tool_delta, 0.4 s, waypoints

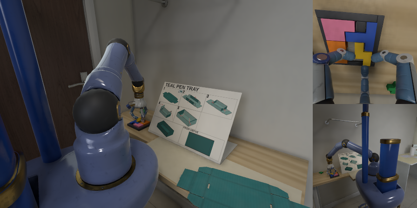R -115 420 951, 0 100 0, -34 0 94, 31, tips 0 -31 133, 20 12 132, -14 8 131. Base. Camera 439, -1 32 95, 100 3 0

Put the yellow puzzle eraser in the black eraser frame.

R501501505500500500485t500505498i494494496m503497498 B500500500
